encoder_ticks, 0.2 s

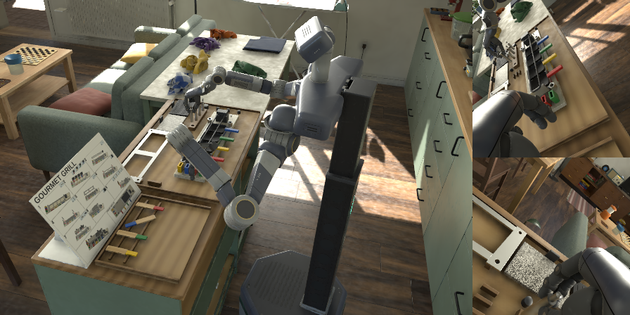R joints 37 66 -65 67 48 -60 14, 680 -228 130, 9 1 -100, 98 16 9, 5, tips 15 37 124, 24 58 126, 6 56 125, -10 41 57, -21 41 52. L joints 82 70 -60 103 108 -101 -51, 362 308 232, -1 0 -100, -26 97 0, 66, tips 15 -6 125, 24 -88 126, 6 -87 125, -10 -40 66, -21 -39 59. Torso joints 608. Base. Camera -255 1375 1154, 32 -75 -58, -91 -41 3
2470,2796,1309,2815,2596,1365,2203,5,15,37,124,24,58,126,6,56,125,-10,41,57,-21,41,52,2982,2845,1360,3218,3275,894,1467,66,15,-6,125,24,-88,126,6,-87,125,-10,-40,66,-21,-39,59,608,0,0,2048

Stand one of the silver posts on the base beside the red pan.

2448,2790,1285,2890,2545,1326,2305,0,17,49,120,23,51,123,6,53,124,-10,41,57,-21,42,51,2983,2844,1359,3218,3274,894,1466,66,15,-5,125,24,-88,126,6,-87,125,-10,-40,66,-21,-39,59,609,0,0,2048
